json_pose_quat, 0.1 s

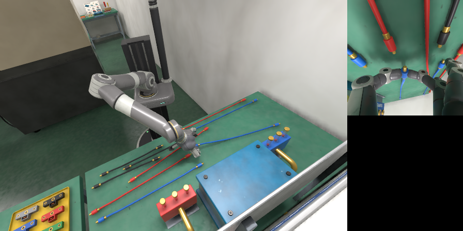R 535 234 40, -22 43 -87, -97 -12 19, 10, tips 0 -19 157, 30 105 171, 0 14 160, -30 93 177. Base. Camera 1047 119 811, -72 3 -70, 16 98 -12
{"arm": {"position": [0.535, 0.234, 0.040], "rotation": [0.087, -0.712, 0.656, 0.236], "gripper": 0.010, "thumb": [0.000, -0.019, 0.157], "index": [0.030, 0.105, 0.171], "middle": [0.000, 0.014, 0.160], "ring": [-0.030, 0.093, 0.177]}, "base": [0.000, 0.000, 0.000]}

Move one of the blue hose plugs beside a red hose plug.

{"arm": {"position": [0.530, 0.215, 0.023], "rotation": [0.065, -0.699, 0.665, 0.255], "gripper": 0.000, "thumb": [0.000, -0.003, 0.147], "index": [0.030, 0.097, 0.175], "middle": [0.000, -0.012, 0.143], "ring": [-0.030, 0.094, 0.177]}}
